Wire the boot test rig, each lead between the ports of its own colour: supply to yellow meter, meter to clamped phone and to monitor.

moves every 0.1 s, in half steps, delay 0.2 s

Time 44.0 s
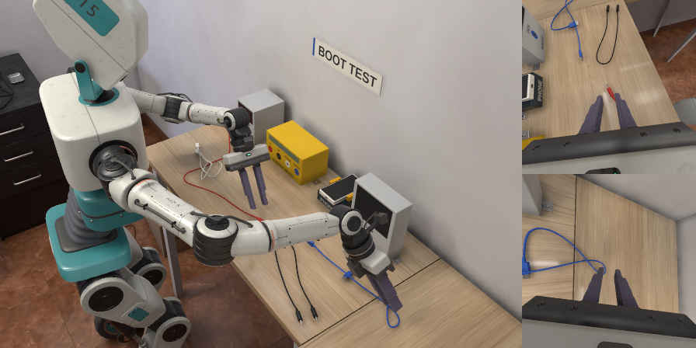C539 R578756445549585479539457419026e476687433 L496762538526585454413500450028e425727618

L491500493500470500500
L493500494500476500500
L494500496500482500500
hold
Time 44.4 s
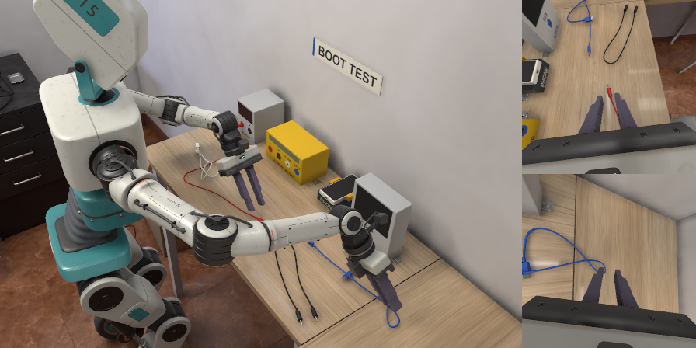C539 R578756445549585479539457419026e476687433 L494762537536585461427500432028e424730617

hold
L500500500500500500500
hold
hold
L507512495
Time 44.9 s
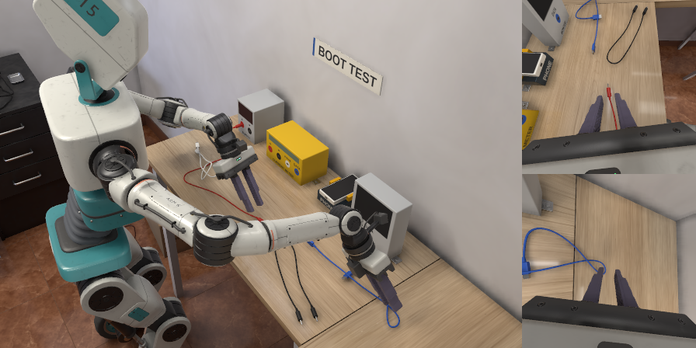C539 R578756445549585479539457419026e476687433 L494762536538585464431500427028e424730616

L511526489
L516536485
L517540483
L516532485
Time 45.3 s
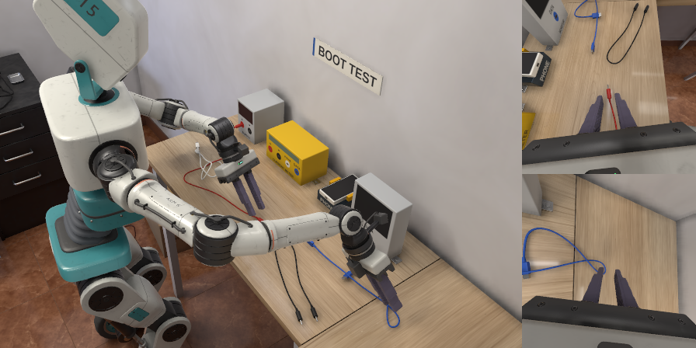C539 R578756445549585479539457419026e476687433 L496767534538585464431500427028e424731614

L510518492
L503508497
L501504497500500500472
hold
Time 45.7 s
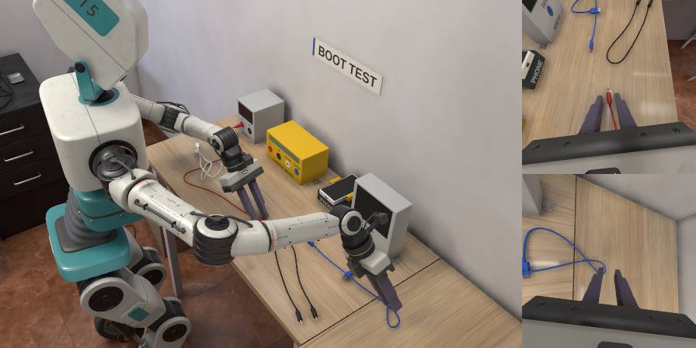C539 R578756445549585479539457419026e476687433 L498771532538585464431500428028e424732612

hold
hold
hold
hold
R498500501500502500504 L500502500
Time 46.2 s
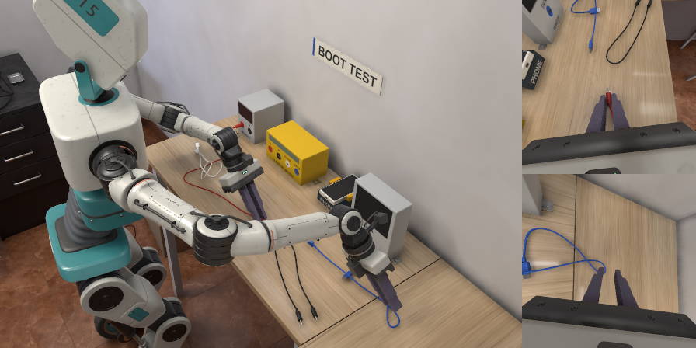C539 R578756445549585479539457419026e476687433 L498771532538585464431500428011e424732612

R493500503502506499500 L501492502500498500500
R486500503504514500500 L500476506500496500500
R474498504506524500500 L501450514500490500500
R464498508508530499500 L502432527500482500500
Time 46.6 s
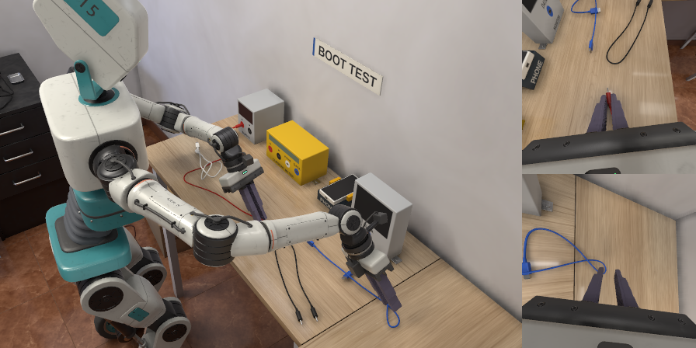C539 R577756445548585478536458417030e475687432 L498770532539585464432500427011e425731612

R460500507510534498500 L500430539500474500500e507482512
R459500510510536498500 L499440548500470500500e503488514
R459500510510536498500 L499466558500466500500
R457500511511536500500 L498486565500464500500
